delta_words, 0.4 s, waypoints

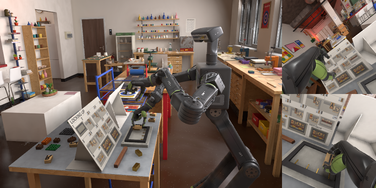R -33 588 1381, -10 92 -38, -99 -5 15, 29, tips 14 17 124, 15 76 125, 6 45 62, -10 43 56, -22 41 51. L -60 335 1196, -48 87 11, 85 49 -21, 37, tips 15 -11 124, 15 -82 126, 6 -43 74, -10 -40 66, -21 -39 59. Base. Camera 657, -1 26 96, 100 2 0

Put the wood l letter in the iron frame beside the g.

R right 1 down 19 away 2 tipaway 0 close 15t501518497i502483497m500500500r500500500l500500500 L right 0 tipaway 0 close 1t500500500i500499500m500500499r500499499l500500500 B500500500
